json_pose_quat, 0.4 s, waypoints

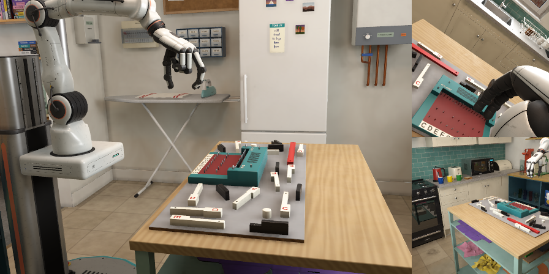R 537 25 310, 0 0 -100, 100 0 0, 74, tips 22 18 177, 33 113 178, 9 112 178, -14 57 94, -30 55 85. Base. Camera 1055 -1262 434, -32 92 -22, 95 32 -3
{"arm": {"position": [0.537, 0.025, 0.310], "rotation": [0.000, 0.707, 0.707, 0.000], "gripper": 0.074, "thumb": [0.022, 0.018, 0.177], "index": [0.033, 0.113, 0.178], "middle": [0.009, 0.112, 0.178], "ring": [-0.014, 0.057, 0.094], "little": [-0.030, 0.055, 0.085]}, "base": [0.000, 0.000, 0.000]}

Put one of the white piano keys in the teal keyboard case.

{"arm": {"gripper": 0.042, "thumb": [0.022, 0.034, 0.177], "index": [0.033, 0.093, 0.178], "middle": [0.009, 0.092, 0.178], "little": [-0.030, 0.055, 0.086]}, "base": [0.057, -0.027, 0.023]}
